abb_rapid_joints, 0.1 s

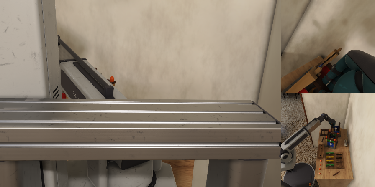R joints -31 102 168 -18 -67 28, 710 354 1127, 4 -1 -100, 100 9 4, 7, tips 15 34 122, 21 58 122, 5 54 123, -12 51 120, -28 53 107. Torso joints 693. Base. Camera -527 5 1492, 94 -6 -33, -5 -100 3
MoveAbsJ [-31.3,101.5,168.2,-18.5,-66.5,28.2], vmax, fine, tool0;
g_MoveTo 7.1;
Set_thumb [15.3,33.9,121.7];
Set_index [21.0,57.8,121.8];
Set_middle [4.7,54.2,122.8];
Set_ring [-12.2,50.5,119.6];
Set_little [-28.0,52.8,106.7];
Set_torso [693.2];
Set_base [0.0,0.0,0.0];

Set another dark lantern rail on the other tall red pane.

MoveAbsJ [-31.5,99.5,165.0,-19.4,-64.9,29.6], vmax, fine, tool0;
g_MoveTo 0.0;
Set_thumb [13.5,49.4,115.7];
Set_index [20.5,49.0,119.0];
Set_middle [4.9,47.5,119.4];
Set_ring [-11.8,47.9,118.6];
Set_little [-27.9,52.8,106.7];
Set_base [-0.1,0.2,0.0];
